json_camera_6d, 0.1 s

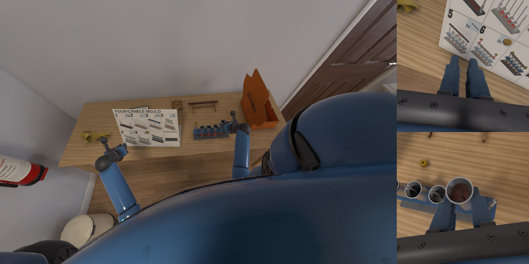R 178 -55 934, -31 -19 93, 90 -38 22, 27. L -449 85 786, -21 -24 95, 96 -26 15, 16. Base. Camera 1739, 0 -49 -87
{"right": {"position": [0.178, -0.055, 0.934], "rotation": [-0.312, -0.905, -0.289, 0.899, -0.379, 0.218], "gripper": 0.027}, "left": {"position": [-0.449, 0.085, 0.786], "rotation": [-0.208, -0.937, -0.280, 0.955, -0.256, 0.147], "gripper": 0.016}, "base": [0.000, 0.000, 0.000]}

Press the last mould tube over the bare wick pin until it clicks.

{"right": {"position": [0.178, -0.054, 0.936], "rotation": [-0.312, -0.905, -0.290, 0.899, -0.379, 0.218], "gripper": 0.000}, "left": {"position": [-0.449, 0.085, 0.786], "rotation": [-0.208, -0.937, -0.280, 0.955, -0.256, 0.148], "gripper": 0.016}, "base": [0.000, 0.000, 0.000]}
